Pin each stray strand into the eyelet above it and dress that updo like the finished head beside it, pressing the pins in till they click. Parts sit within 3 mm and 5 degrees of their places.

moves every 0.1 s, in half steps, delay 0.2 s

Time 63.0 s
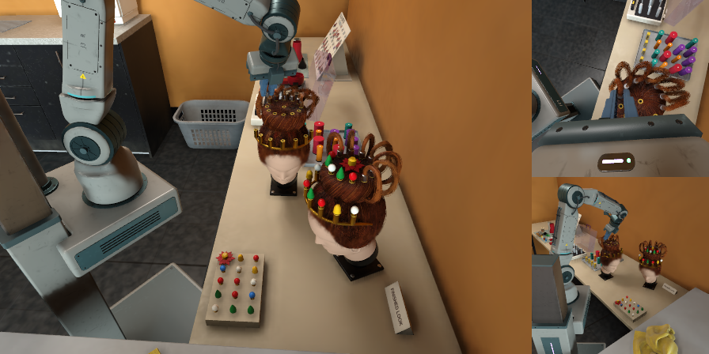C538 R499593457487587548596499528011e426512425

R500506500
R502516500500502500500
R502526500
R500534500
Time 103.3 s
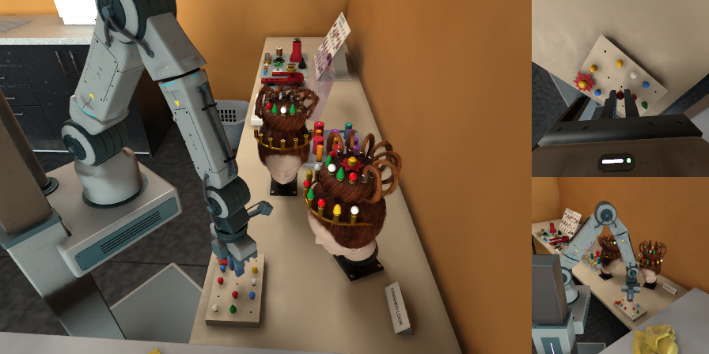C538 R482665375501600500564499423013e451529396

R532394568500494500500
R535396571500492500500
R535398575500490502500
R538400577502490502500
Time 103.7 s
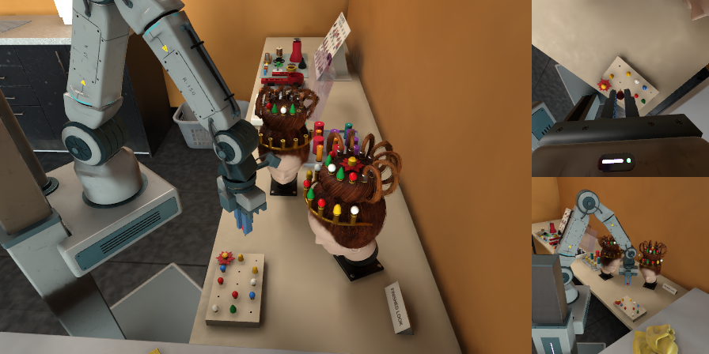C538 R487642388501600499567499426013e437518411

R540402576502490500500
R540404576500488500500
R540404578500488500500
R542406580500488500500
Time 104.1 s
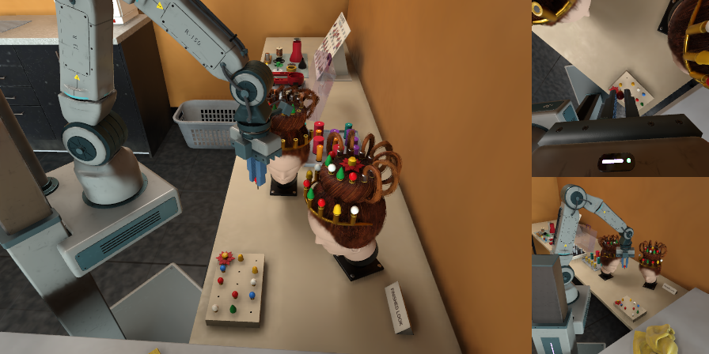C538 R496617407501600500574499432013e423512421

R544408580502488500500
R547410581502490500500
R549414585500490500500
R550422589500492500500
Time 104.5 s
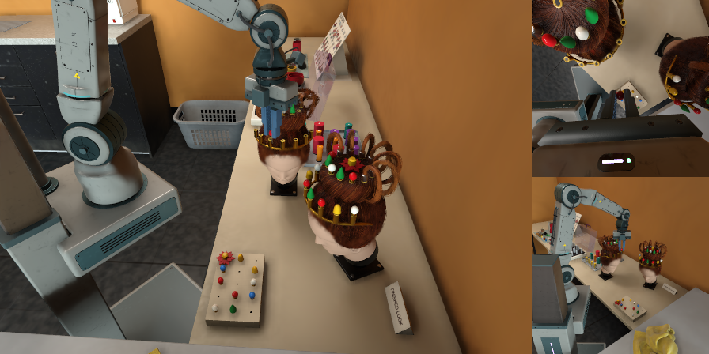C538 R505597424501600500579499439013e421511424

R552438588500494500500
R551458585500496500500
R542494568502496500500e548518510
R531528547e539516505
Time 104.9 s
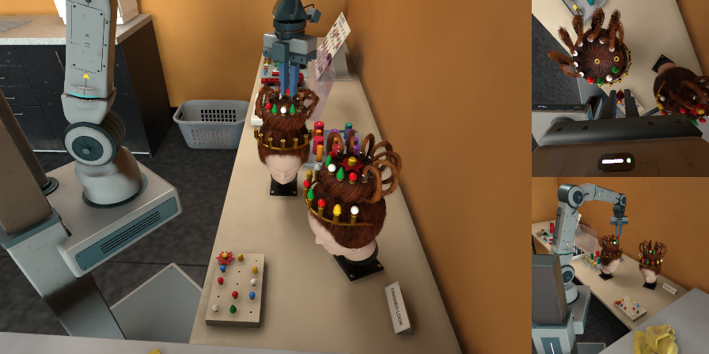C538 R514584440501600499582499442013e427513427

R519548525502498500500e529510505
R508552513500498500500
R501536504
R500512500
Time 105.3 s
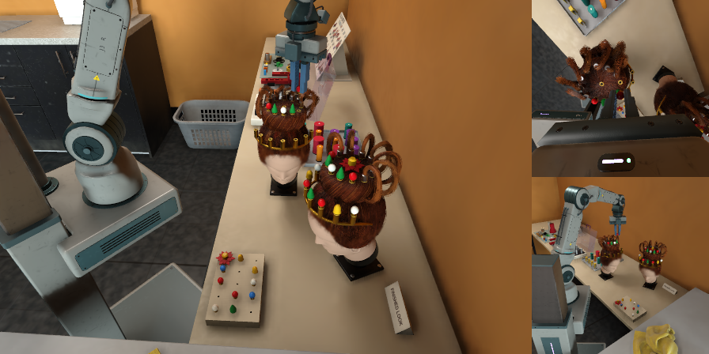C538 R520590450501600500583499444013e435516429

hold
hold
R500508500
R500518500
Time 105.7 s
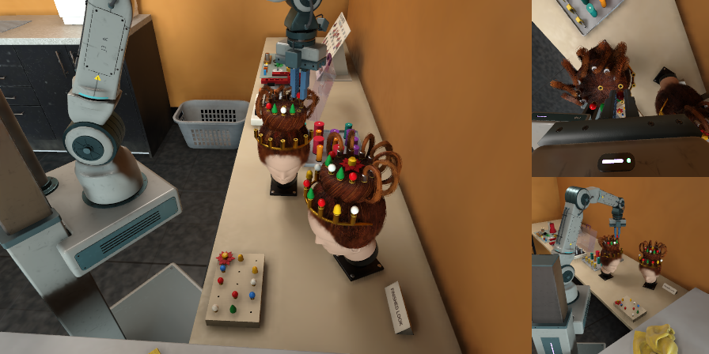C538 R520593450501600500583499444013e436516430

R500528500
R500534500
R500534500
R500532500
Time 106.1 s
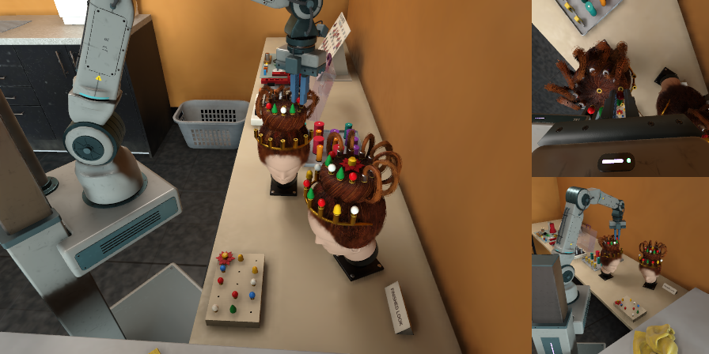C538 R520597450501600500583499444013e437517430

R500522500
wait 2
R500506500
R500500500498500502510
R500498500500500500508
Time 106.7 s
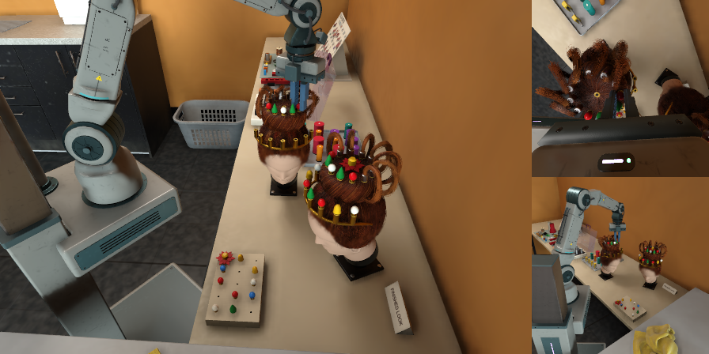C538 R520600450502600500583499444013e438517430

R500498500500500500500
hold
hold
hold
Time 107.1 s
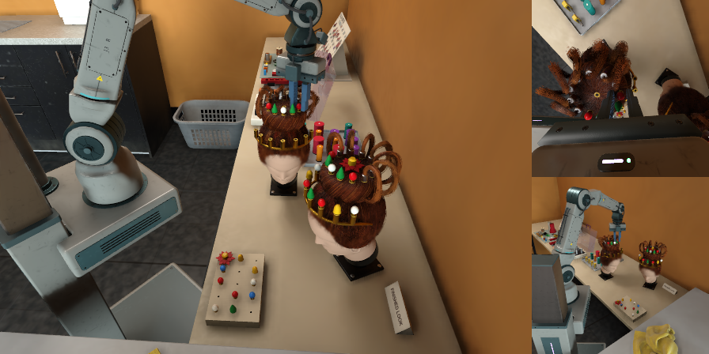C538 R520600450501600500583499444021e438517430

hold
R500476500
R500454498
R492446487
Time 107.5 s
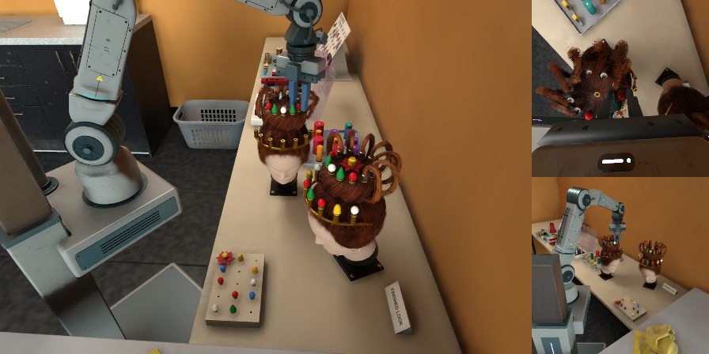C538 R520600450501600500583499444021e438517430

R483456471
R468476445
R452500421500498500503
R440528409
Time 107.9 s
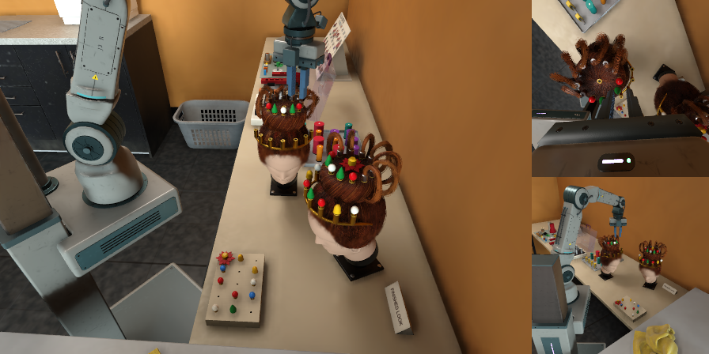C538 R518590446501600500583499444021e434515429

R435550408
R436568414
R440578421
R441584427
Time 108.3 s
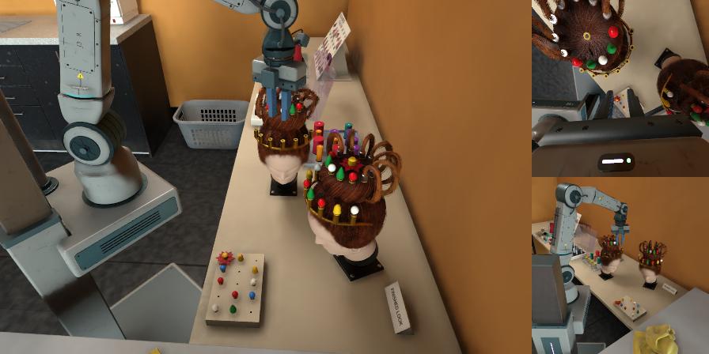C538 R505597426501600500583499445024e423512425

R442590433
R443594439500498500500
R445598442
R446602446
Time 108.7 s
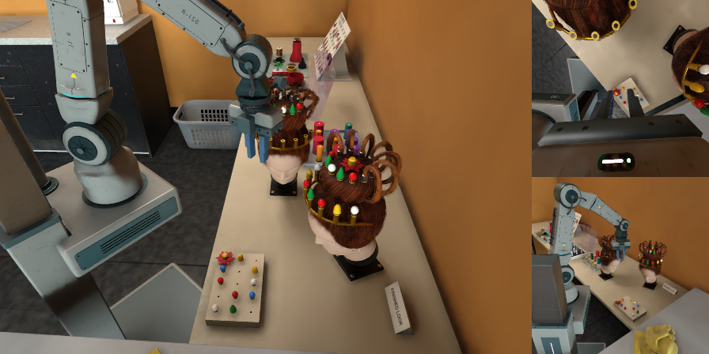C538 R493616411501600500584499445024e419511422

R447606450
R450608456498498500500
R452608460
R457610465
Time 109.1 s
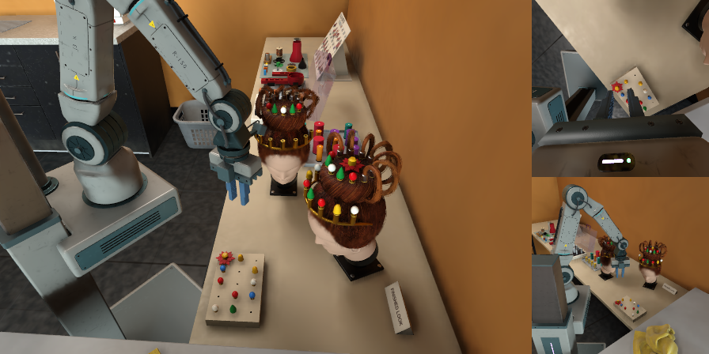C538 R481639400501600500584499446024e426513418

R462606470
R472586480500500500500
R484560489
R493530495
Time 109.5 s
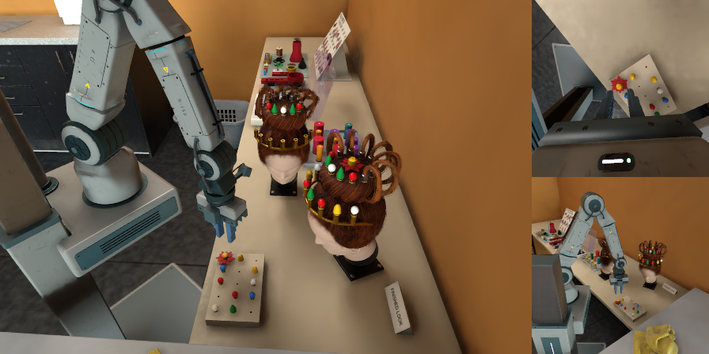C538 R473662393501600500585499447024e442520408

R498510498
hold
hold
R502516500
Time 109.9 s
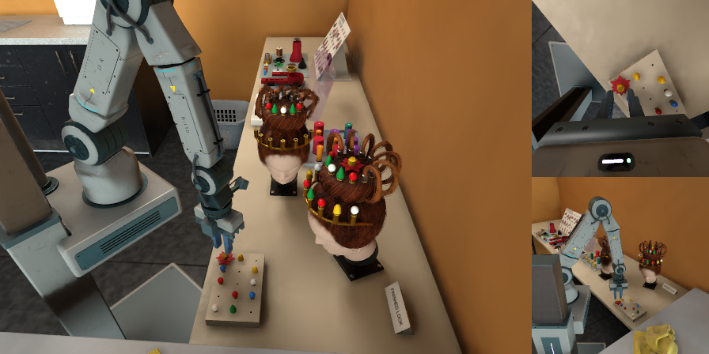C538 R472668392501600500585499447024e448525403

R502532500
R502538500
R500534500
R500520500
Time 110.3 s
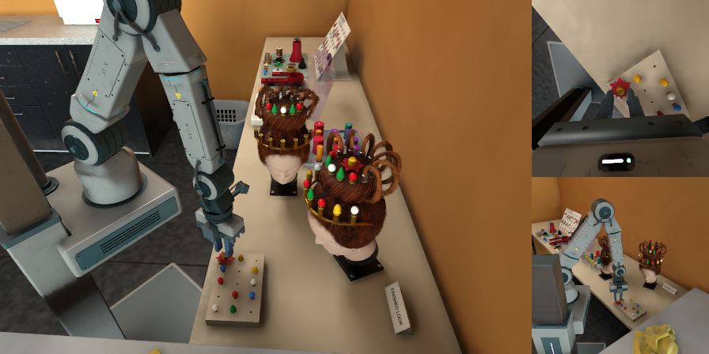C538 R472672392501600500585499447024e451528402

hold
hold
R498500502500500500476
hold
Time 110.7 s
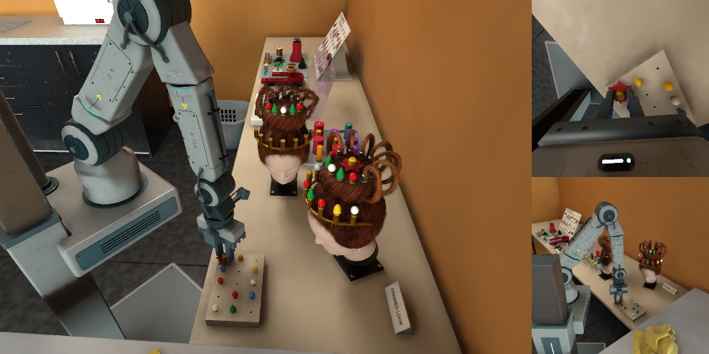C538 R472676391501600500585499447024e455531400

R500500500
hold
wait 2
R500478500
R502452502
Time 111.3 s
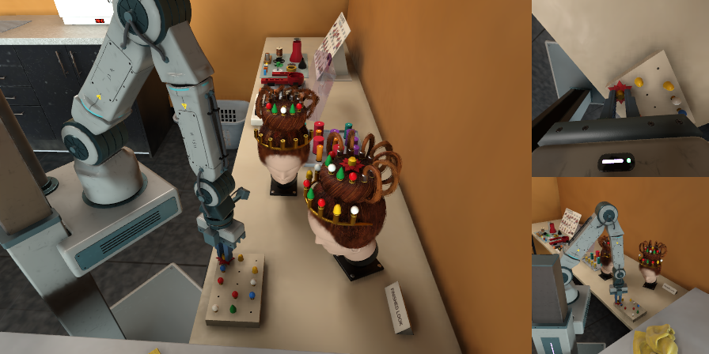C538 R472676392501600500585499447015e455531400

R509426507
R518410513
R532396521
R540392532
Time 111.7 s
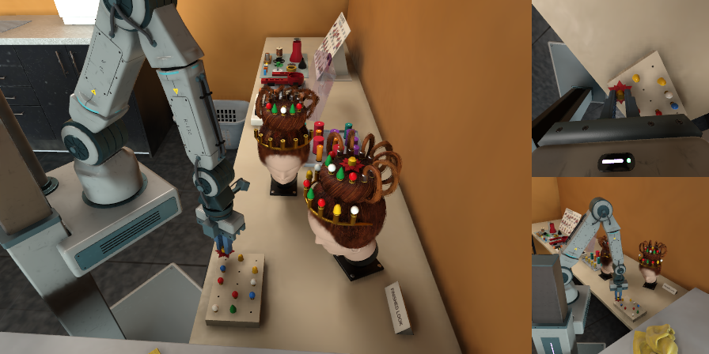C538 R473667392501600500585499447015e448525404

R545392537
R548392540
R548394544
R549396548
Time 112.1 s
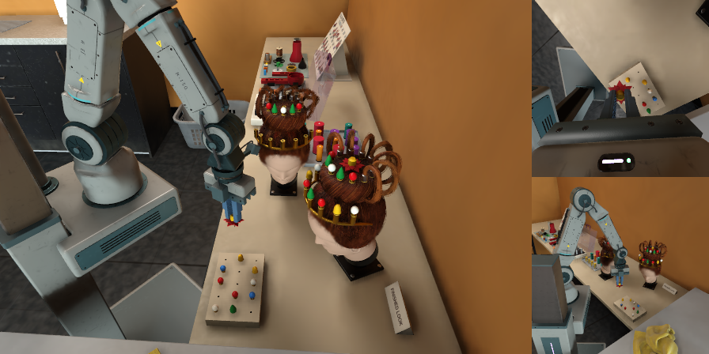C538 R480644398501600499585499447015e431515416

R549398550500502500500
R550400552
R549402559
R547404563
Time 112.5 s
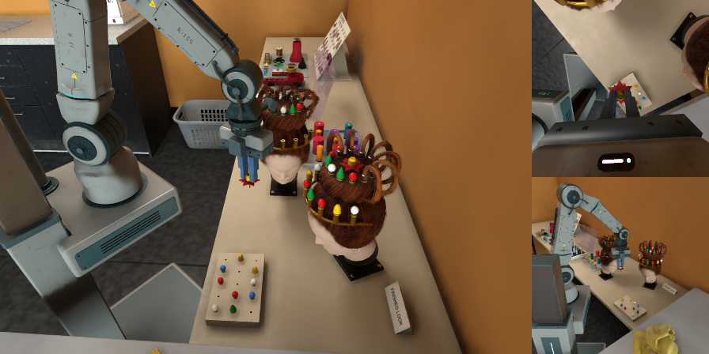C538 R490621408501600499584499446015e420511421

R546408569502502500500
R545414573
R545420582
R542428588
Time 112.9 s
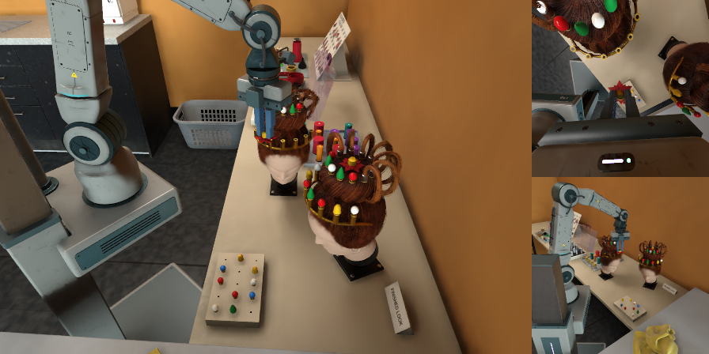C538 R501597424501600500584499445015e418510425

R535444597
R527466599
R517498586
R510526567
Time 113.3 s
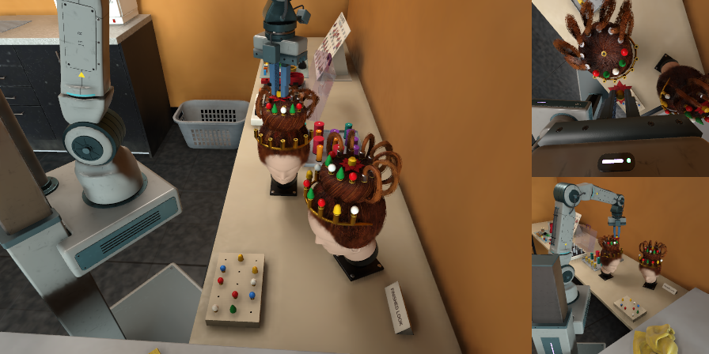C538 R508584440501600500583499445015e423512427

R503542542
R500544522
R499530506
hold
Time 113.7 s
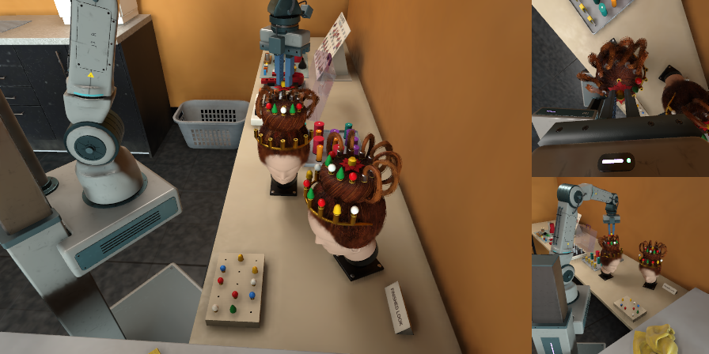C538 R511589456501600500584499445015e428513431

R500502500
hold
hold
R500508500
R500516500
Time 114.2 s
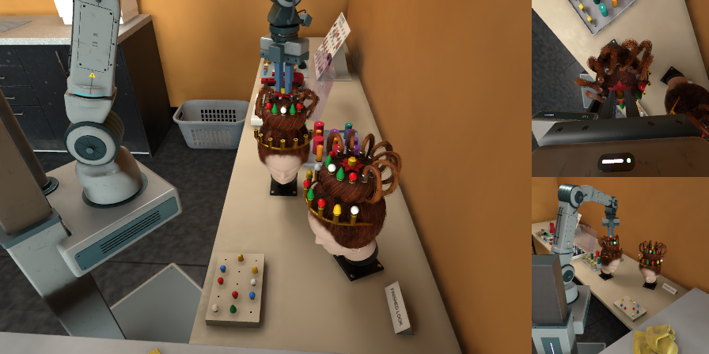C538 R511591456501600500583499445015e429514431

R500528500
R502536500e513506496
R500538500
R500536500
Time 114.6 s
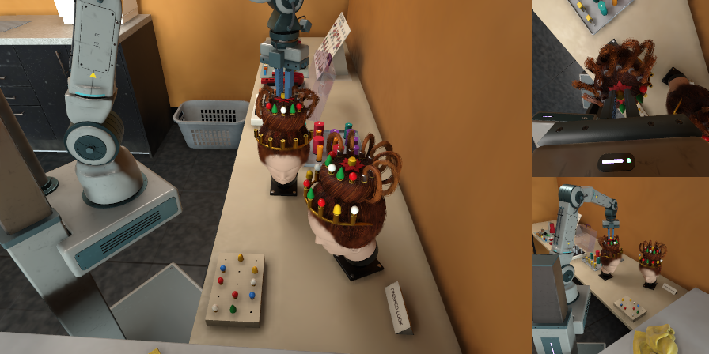C538 R511596456501600500584499445015e430514432

R500528500
R500526500
hold
hold
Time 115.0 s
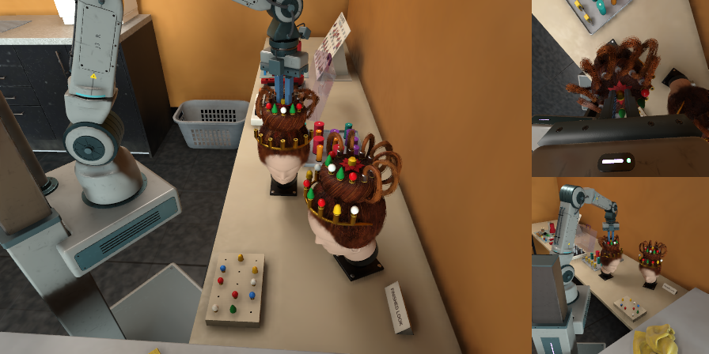C538 R511599456502600500584498445015e431514431

R500510500
R500502500498500502510
R500500500498500502506
hold
hold
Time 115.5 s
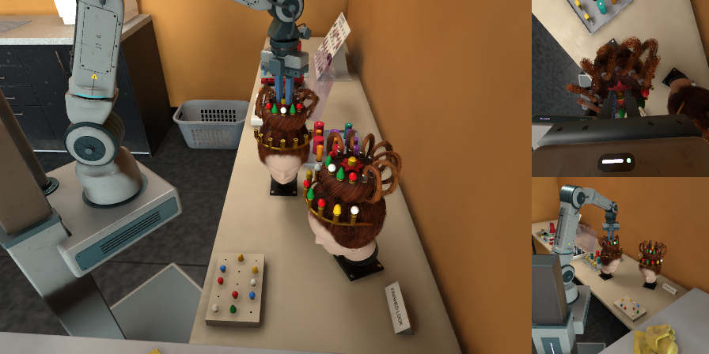C538 R511599456501600500584499445025e431515431

hold
hold
R500478500
R498456498
R492446491500502500500
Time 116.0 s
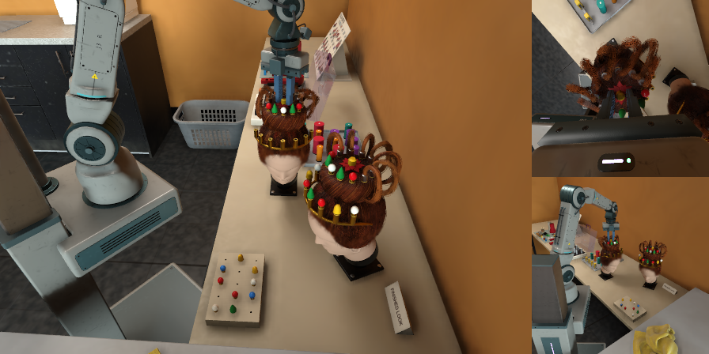C538 R511598456501600500584499445021e431514431

R484452476
R471472450500502500500
R458496422500504500503
R453522405500506500500
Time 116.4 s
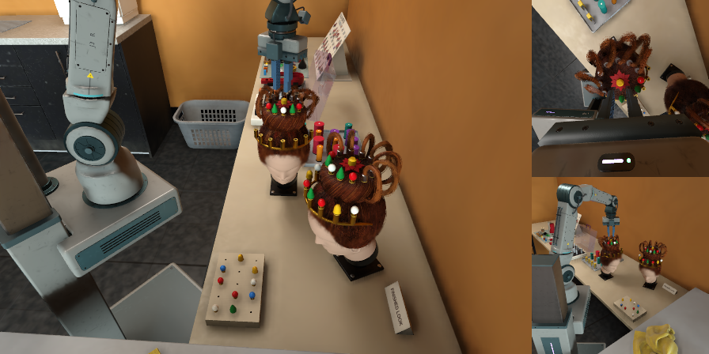C538 R509588453501600500583499444021e427513430

R456542398500506500500
R460558399500506502500
R465568403500508502500
R471574405500510500500
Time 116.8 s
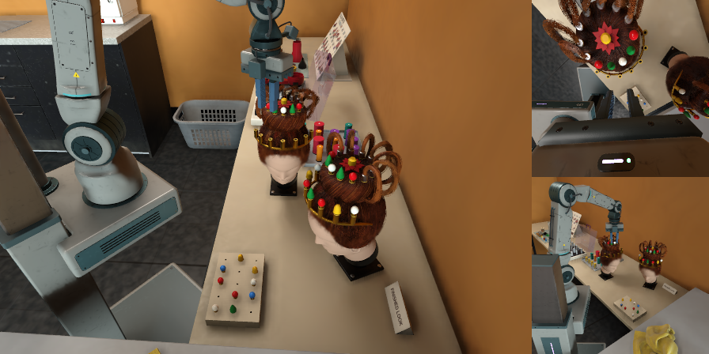C538 R499595433501600500581499441024e416510426

R474578407500512500500
R478582410498512500500
R481586412498512500500
R485590415500512500500
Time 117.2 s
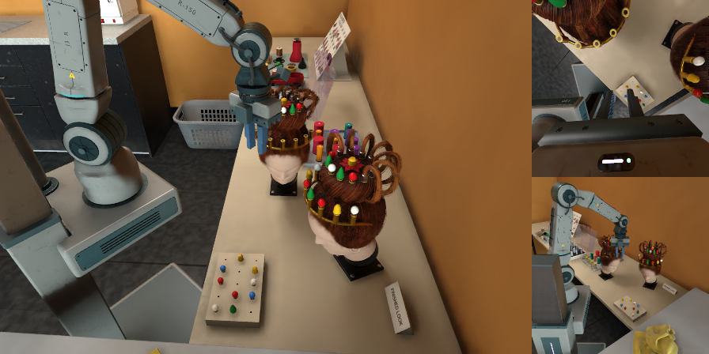C538 R493613410500600500575500434024e418511422

R488594419500512500500
R491596422498512500500
R493598424498510498500
R496600428500508498500
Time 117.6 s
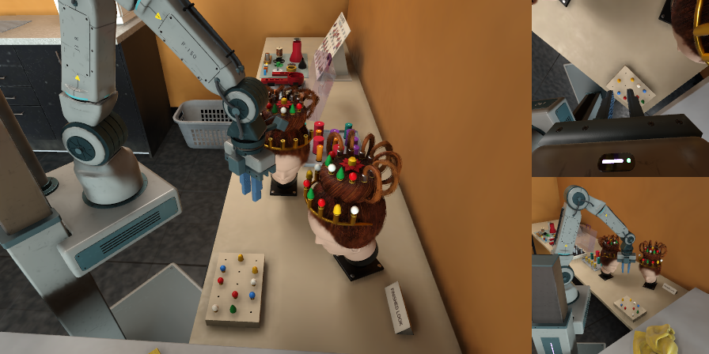C538 R490631394500600500570500429024e427513418

R498602431500508500500e575548438
R502604441
R501602449498504500500
R502582467498504498500
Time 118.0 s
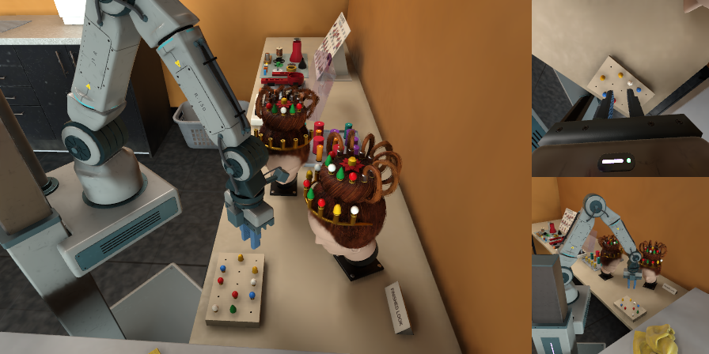C538 R490655378500600500565500424024e448525404

R501558484
R501528492
R500508498
R500500500
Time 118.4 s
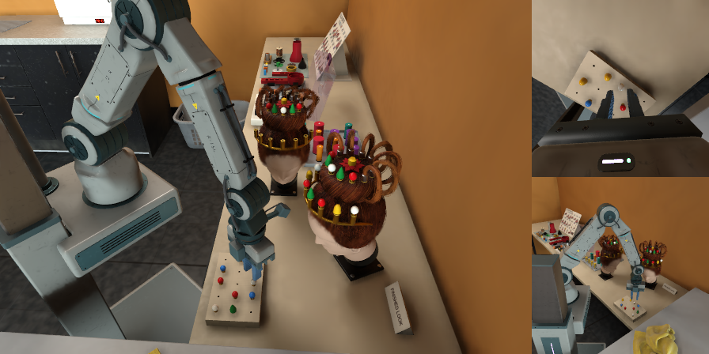C538 R490669373500600500564500423024e455533397

hold
R500502500
R502516500
R502532502502500500500
R500538500
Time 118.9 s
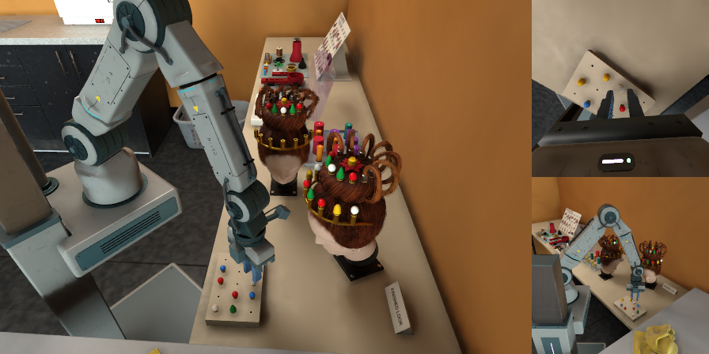C538 R490669372501600499564499423024e457534396

R500534500
R500520500
hold
hold
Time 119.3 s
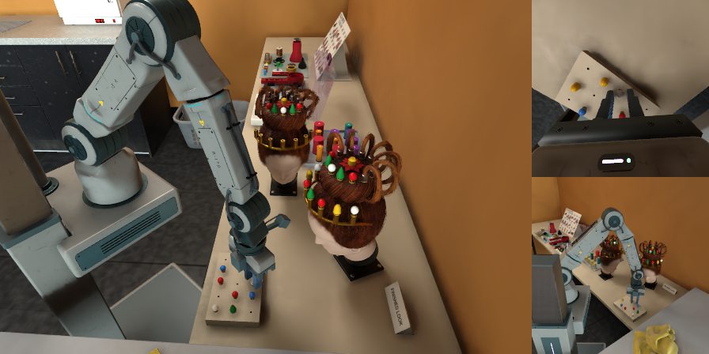C538 R491677373501600500564500423024e460539393

R498498500500500500476
hold
R500500500
hold
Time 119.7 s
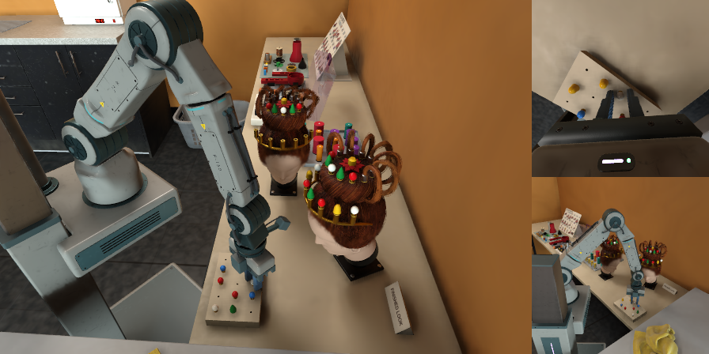C538 R491677372501600500564500423014e460539393

hold
hold
R500476500
R500450502
R499426516500502500500
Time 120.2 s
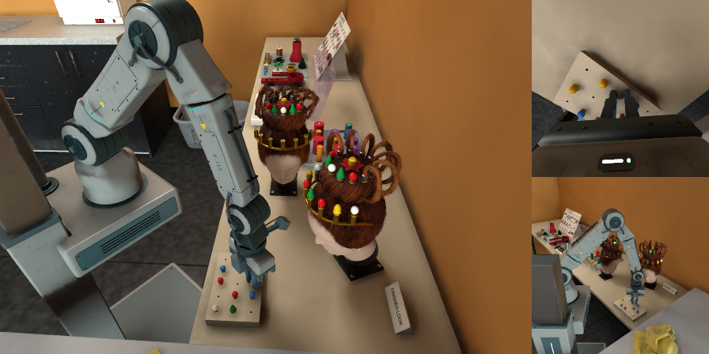C538 R491677372501600500564500423013e460539393

R496412533500504500500
R495404554500506500500
R495404574500508500500
R495406586500512502500
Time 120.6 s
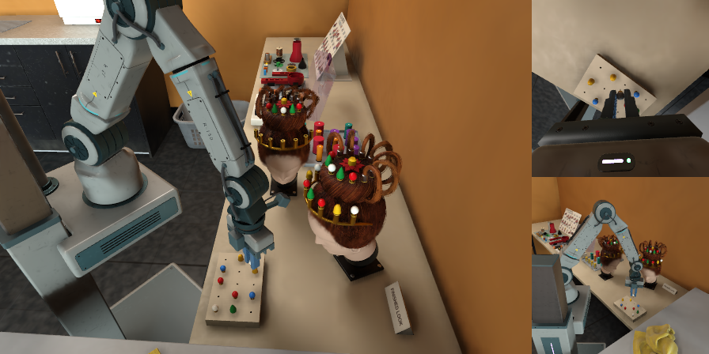C538 R490660377501600500562499422013e452529400

R495408590500514502500
R497410590500516502500
R498410592500518500500
R498412592500518500500
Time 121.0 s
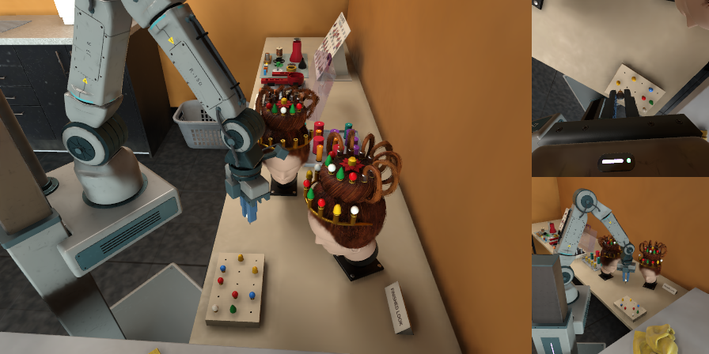C538 R489640396501600500555499416013e436517416

R498414594502518500500
R502414595502516502500
R505416597500514502500
R505422599500512500500
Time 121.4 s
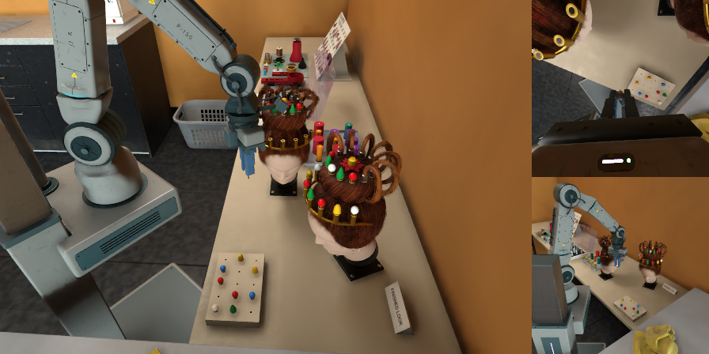C538 R488618418501600500542500409013e416510424

R507434598502510500500
R509460588502506500500
R513488575500504502500
R513506565
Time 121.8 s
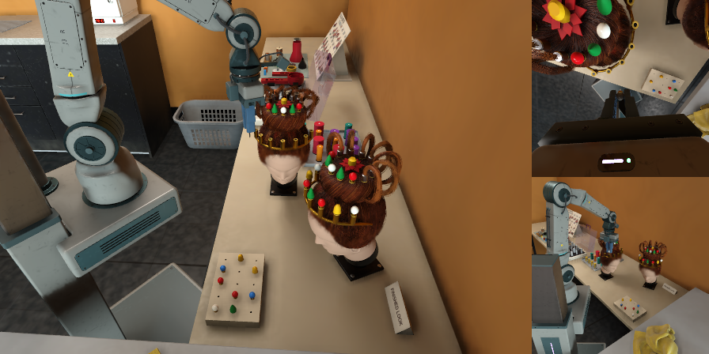C538 R489605436501600500536500407013e410509426

R513512553
R507508531
hold
R500500500502500498500
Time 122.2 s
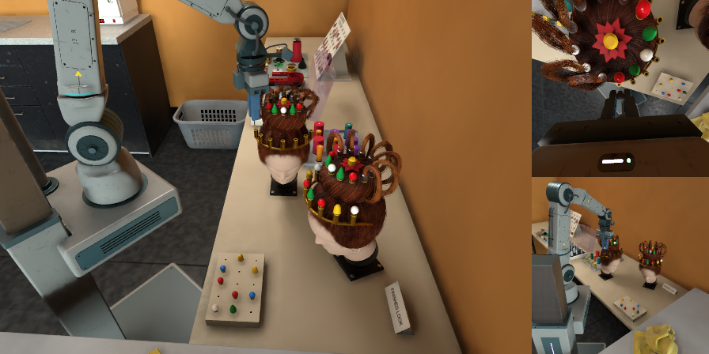C538 R492606449500600500534500406013e415510429

hold
hold
R504508497
R503516495
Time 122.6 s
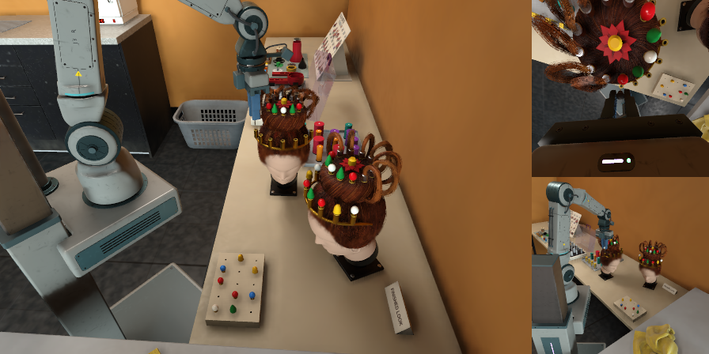C538 R492606450501600500534500406013e415510429

R504526497
R502532500
R500534500
R500532500
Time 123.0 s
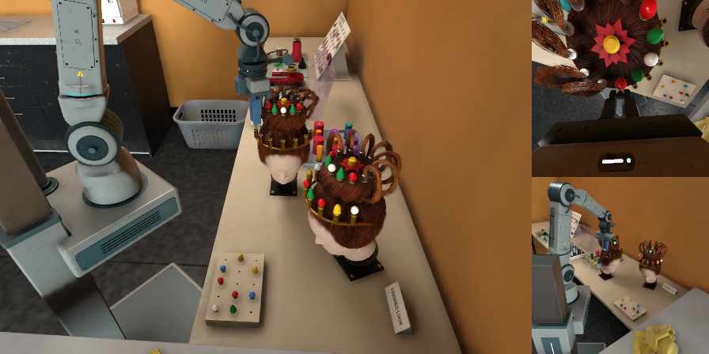C538 R492610449501600500534500406013e417510429

R500522500
hold
hold
R500504500
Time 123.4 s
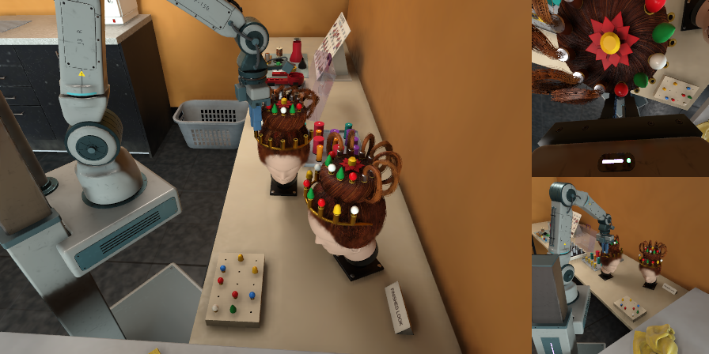C538 R492614449502600500534500406013e419511430

R500498500498500502510
R500496500500500502508
hold
R500498498500500500500
hold
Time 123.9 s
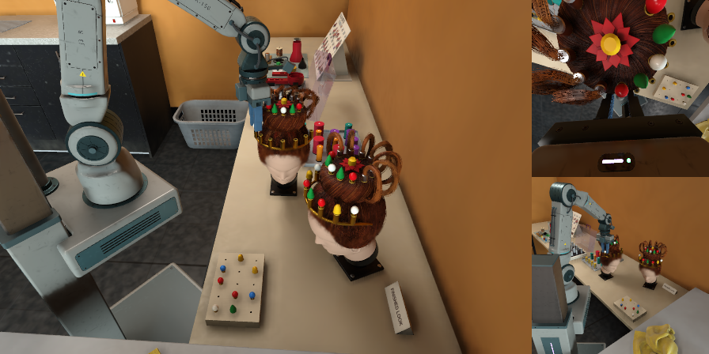C538 R492613449501600500534500406022e419511430

hold
R500480500
R500460500
R497452492
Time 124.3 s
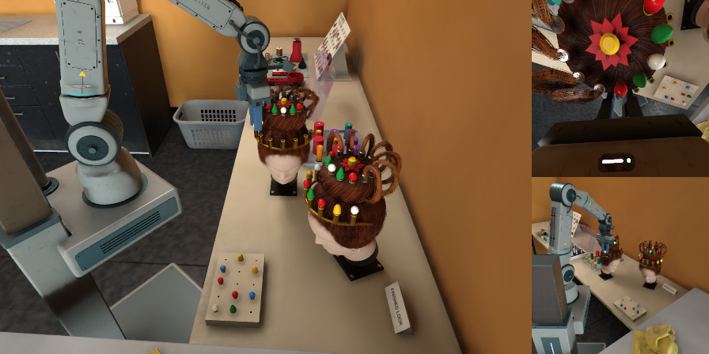C538 R492613449500600500534500406021e419511430

R491460481500498500500
R482482456
R474510433500496500503
R474538417500496500500
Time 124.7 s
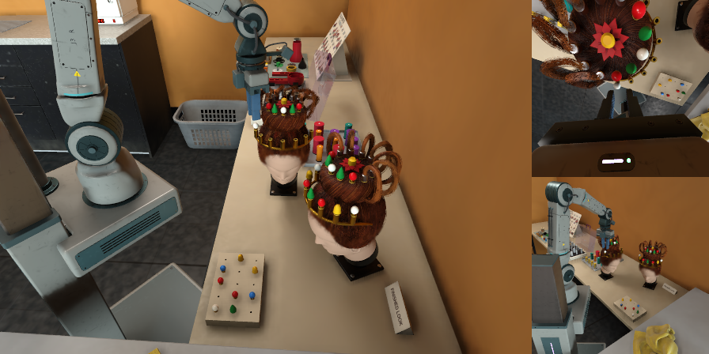C538 R490604445501600500535500406021e412510428

R474560411500494500500
R476574411500492500500
R479580412498490500500
R484586418498488500500
